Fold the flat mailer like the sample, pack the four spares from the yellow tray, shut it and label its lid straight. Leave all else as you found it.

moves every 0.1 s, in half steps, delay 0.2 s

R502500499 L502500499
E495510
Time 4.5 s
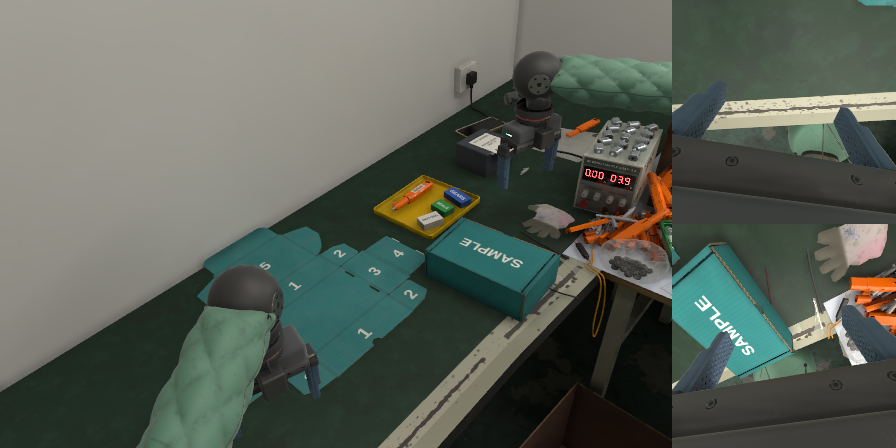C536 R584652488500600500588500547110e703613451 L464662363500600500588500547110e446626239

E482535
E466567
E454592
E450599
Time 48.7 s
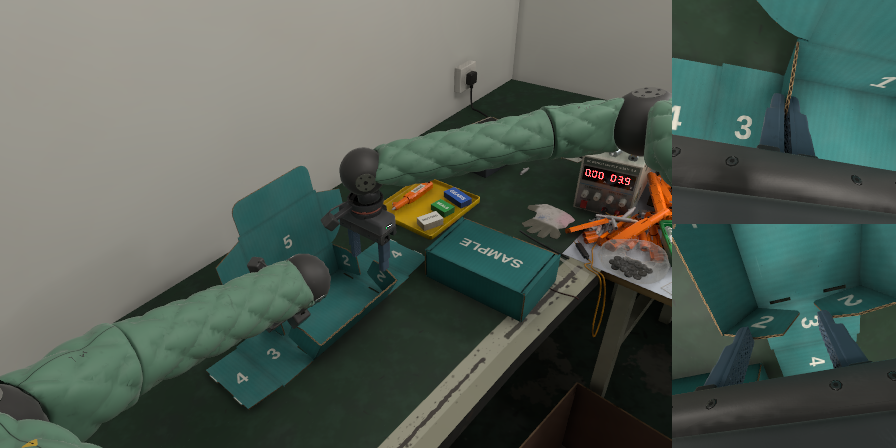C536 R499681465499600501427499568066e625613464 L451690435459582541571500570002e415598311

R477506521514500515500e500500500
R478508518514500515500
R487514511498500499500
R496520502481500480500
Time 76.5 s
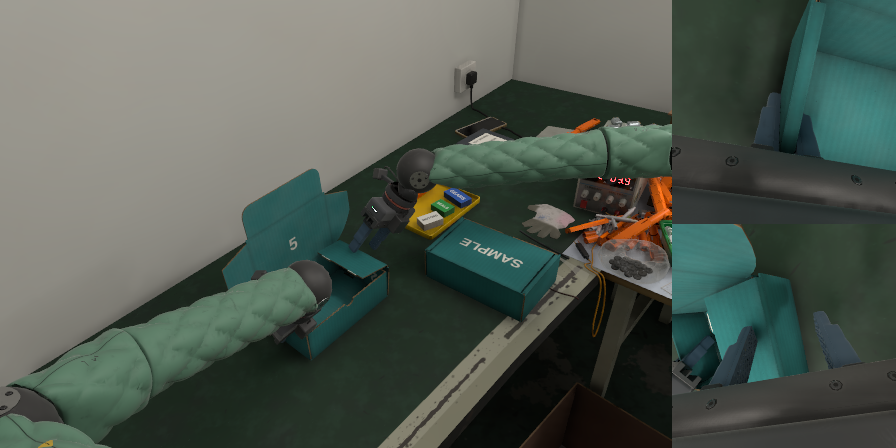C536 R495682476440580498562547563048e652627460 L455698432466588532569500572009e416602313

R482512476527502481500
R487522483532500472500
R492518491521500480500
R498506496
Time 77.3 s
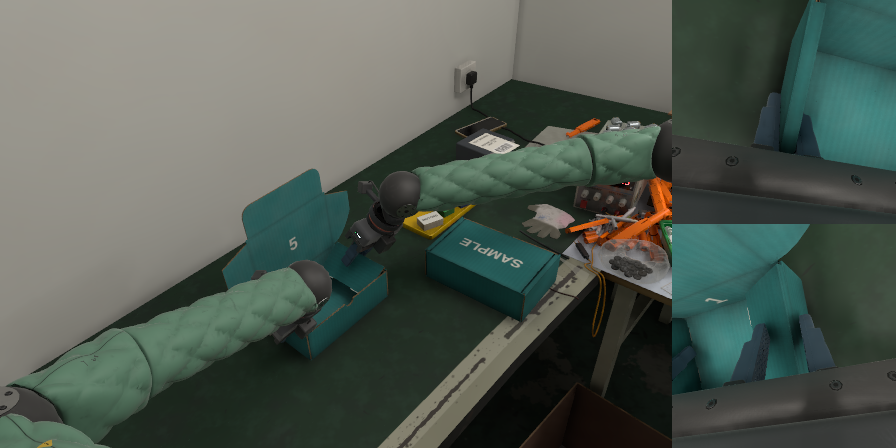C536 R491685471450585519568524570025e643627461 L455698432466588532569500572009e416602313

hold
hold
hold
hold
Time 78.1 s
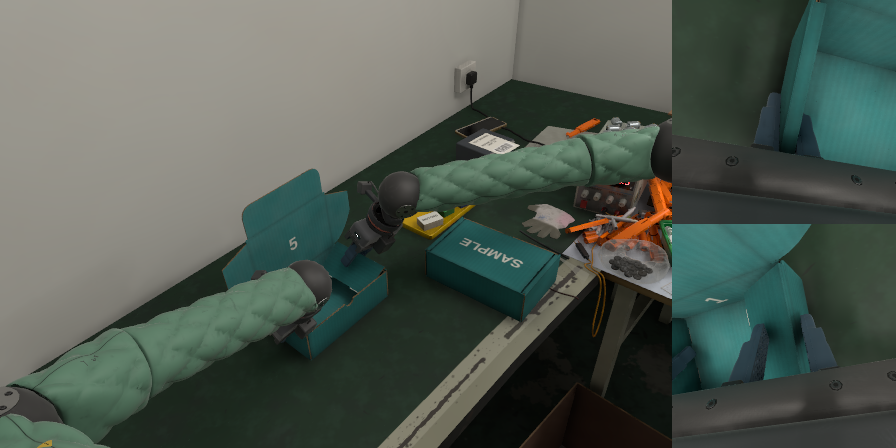C536 R490685470451585520568523570034e643627461 L455698432466588532569500572009e416602313

R498542499521498480490
R502540501512500486500
R502544501502500497491
R502536501
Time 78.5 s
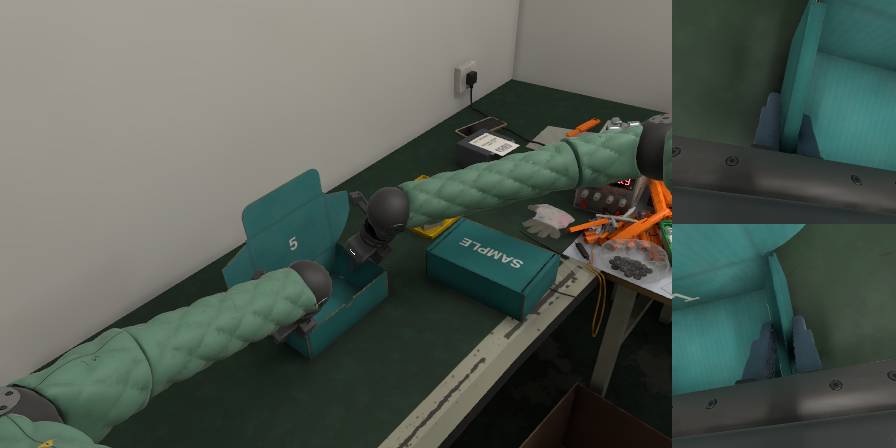C536 R492691471464587535570500572017e635626462 L455698432466588532569500572009e416602313

R500530496498500499500
R498532495
R497542494498500499497
R497552494498500499506
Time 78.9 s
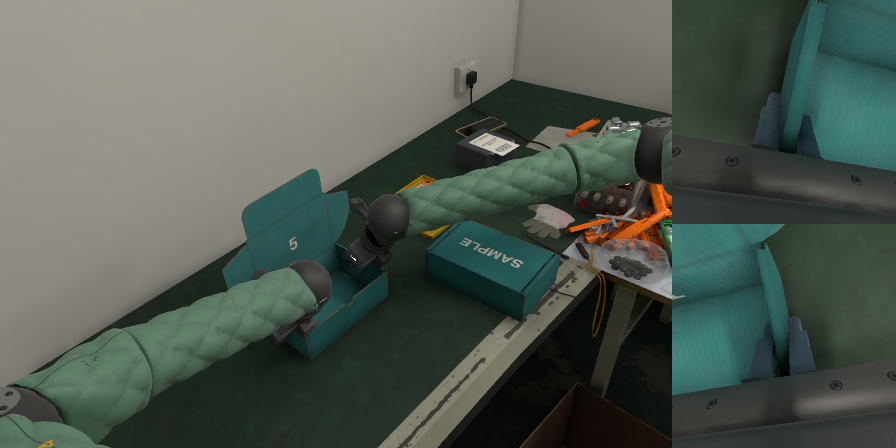C536 R492694472464586535570500572010e636627462 L455698432466588532569500572009e416602313

R497560494
R497548494
hold
hold
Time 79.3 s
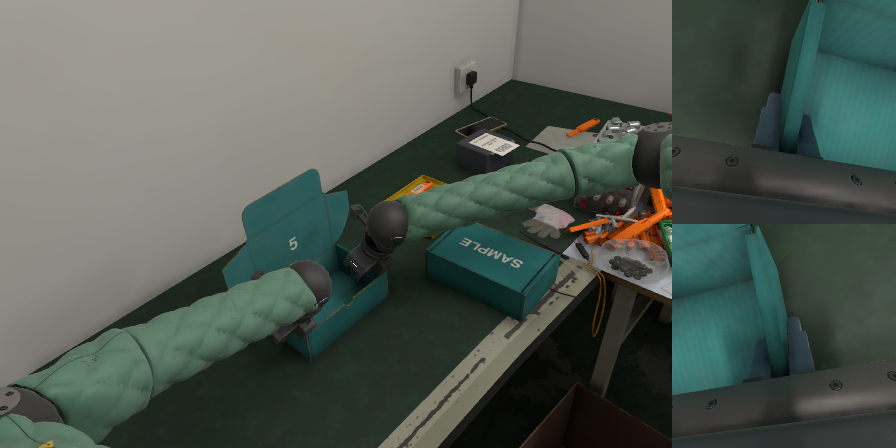C536 R492698472466588534570499572010e635629461 L455698432466588532569500572009e416602313

R495516497502500504514
R497490494e503494502
R512450479e519478504
R529410466505500503520e532464504
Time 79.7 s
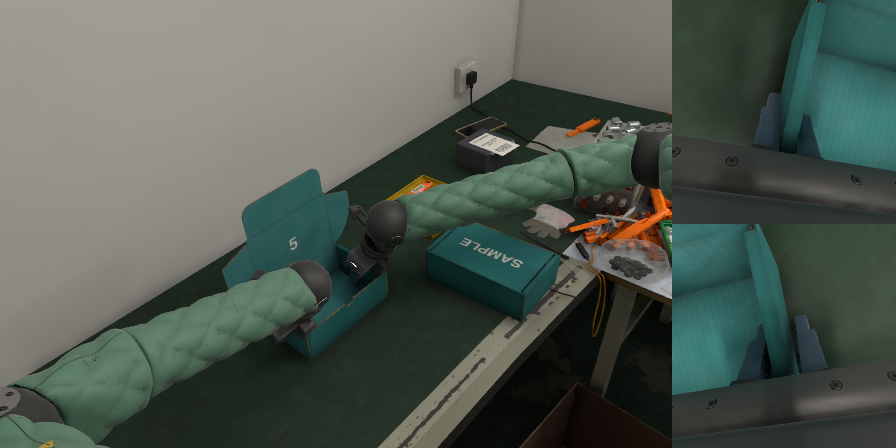C536 R492698471466589532569500572023e634629461 L455698432466588532569500572009e416602313

R531394465502490497500e531450506
R518398469500476491500e517444507
R499408481498458483500
R483420490497446477500
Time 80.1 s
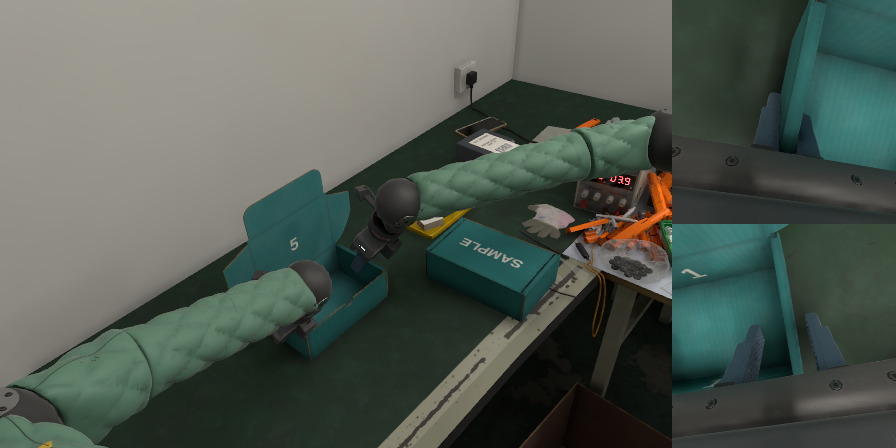C536 R497680465465588532565498576043e640622462 L455698432466588532569500572009e416602313

R478428494496442475500
R478428494498442476500
R480426495498442476500
R481430494498444476500
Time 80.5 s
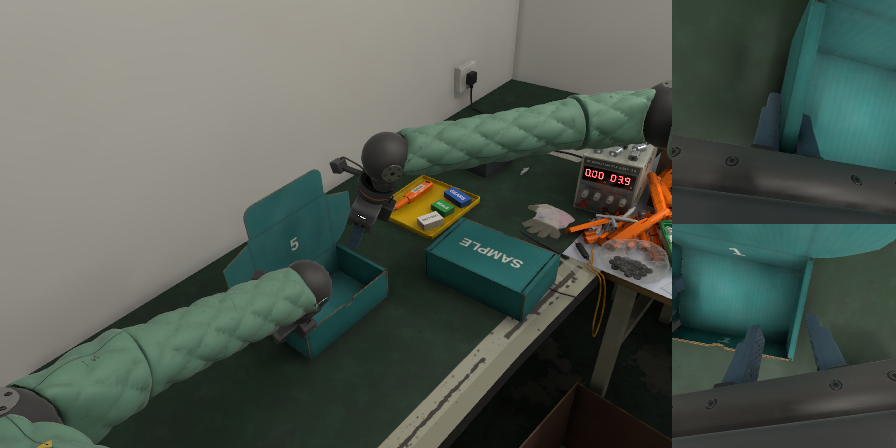C536 R494660463472595515524492597043e634608464 L455698432466588532569500572009e416602313

R481428496497444473500e436454503
R481428496497442473500e434452499 Le503510506
R480426495498440476500e433454497
R478430499497442477500e428458494
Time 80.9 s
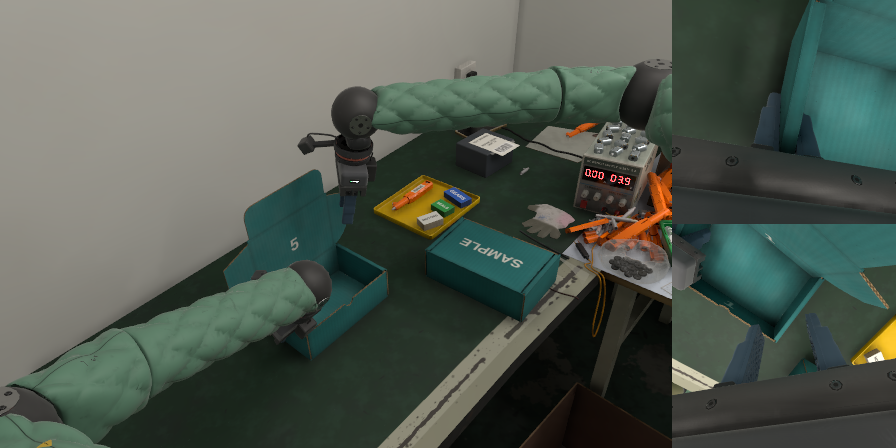C536 R489644462487599504480494598043e622598465 L455698432466588533569500572009e416601313

R459430507497444480500
R436436516498444487500
R419460533498454492500
R420488544498468496497
